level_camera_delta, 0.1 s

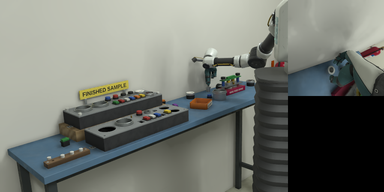R 395 475 2140, 0 100 0, 17 0 99, 41, tips 15 19 124, 24 74 125, 7 75 125, -10 41 66, -22 39 60. Base. Camera 535, -1 24 97, 100 6 0

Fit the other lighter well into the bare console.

R499511501500500500501t500500500i500500500m500500500r500500500l500500500
